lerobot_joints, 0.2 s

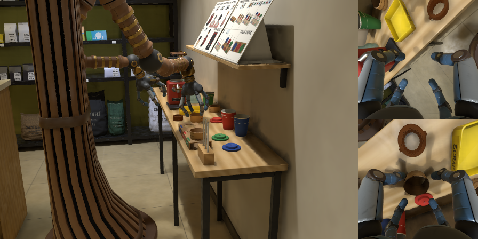R joints -25 28 -37 64 7 -81 44, 570 227 61, 20 0 -98, 95 26 19, 98, tips 0 -59 179, 59 0 179, 0 59 179, -59 0 179. L joints 6 -40 10 127 -4 -56 79, 350 403 106, 45 27 -85, 6 -96 -27, 98, tips 0 59 179, 59 0 179, 0 -59 179, -59 0 179. Torso joints 600. Base. Camera 149 -1730 578, 16 95 -27, 99 -17 -2
{"right_j1.pos": -25.1, "right_j2.pos": 28.0, "right_j3.pos": -37.4, "right_j4.pos": 64.3, "right_j5.pos": 6.5, "right_j6.pos": -81.2, "right_j7.pos": 44.2, "right_grip.pos": 50, "right_thumb_x.pos": 0.0, "right_thumb_y.pos": -58.7, "right_thumb_z.pos": 178.8, "right_index_x.pos": 58.9, "right_index_y.pos": -0.4, "right_index_z.pos": 178.7, "right_middle_x.pos": 0.0, "right_middle_y.pos": 58.6, "right_middle_z.pos": 178.6, "right_ring_x.pos": -59.0, "right_ring_y.pos": 0.3, "right_ring_z.pos": 178.6, "left_j1.pos": 5.7, "left_j2.pos": -40.2, "left_j3.pos": 10.1, "left_j4.pos": 126.6, "left_j5.pos": -4.1, "left_j6.pos": -56.4, "left_j7.pos": 79.4, "left_grip.pos": 50, "left_thumb_x.pos": 0.0, "left_thumb_y.pos": 59.0, "left_thumb_z.pos": 178.7, "left_index_x.pos": 58.7, "left_index_y.pos": 0.0, "left_index_z.pos": 178.7, "left_middle_x.pos": 0.0, "left_middle_y.pos": -58.9, "left_middle_z.pos": 178.7, "left_ring_x.pos": -58.9, "left_ring_y.pos": 0.0, "left_ring_z.pos": 178.7, "t1.pos": 600.1, "forward.pos": 0.0, "left.pos": 0.0, "turn_left.pos": 0.0}

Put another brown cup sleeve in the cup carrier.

{"right_j1.pos": -25.7, "right_j2.pos": 29.7, "right_j3.pos": -36.1, "right_j4.pos": 60.8, "right_j5.pos": 10.2, "right_j6.pos": -81.2, "right_j7.pos": 42.5, "right_grip.pos": 50, "right_thumb_x.pos": 0.0, "right_thumb_y.pos": -58.9, "right_thumb_z.pos": 178.8, "right_index_x.pos": 59.0, "right_index_y.pos": -0.4, "right_index_z.pos": 178.6, "right_middle_x.pos": 0.0, "right_middle_y.pos": 58.7, "right_middle_z.pos": 178.5, "right_ring_x.pos": -59.1, "right_ring_y.pos": 0.4, "right_ring_z.pos": 178.5, "left_j1.pos": 5.7, "left_j2.pos": -40.2, "left_j3.pos": 10.1, "left_j4.pos": 126.6, "left_j5.pos": -4.1, "left_j6.pos": -56.5, "left_j7.pos": 79.4, "left_grip.pos": 50, "left_thumb_x.pos": 0.0, "left_thumb_y.pos": 59.2, "left_thumb_z.pos": 179.3, "left_index_x.pos": 59.1, "left_index_y.pos": 0.0, "left_index_z.pos": 179.3, "left_middle_x.pos": 0.0, "left_middle_y.pos": -59.2, "left_middle_z.pos": 179.3, "left_ring_x.pos": -59.2, "left_ring_y.pos": 0.0, "left_ring_z.pos": 179.4, "t1.pos": 600.1, "forward.pos": 0.1, "left.pos": 0.0, "turn_left.pos": 0.0}
